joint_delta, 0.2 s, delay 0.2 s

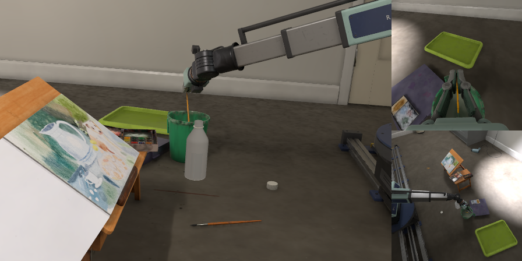R joints 6 69 130 130 -67 -46 -89, 825 -237 237, 47 -72 -51, -84 -55 0, 2. Torso joints 122. Base. Camera 322 1374 614, 26 -92 -30, -95 -29 7

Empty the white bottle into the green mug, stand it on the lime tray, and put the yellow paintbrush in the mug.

R500458512512469513545520 B500500500
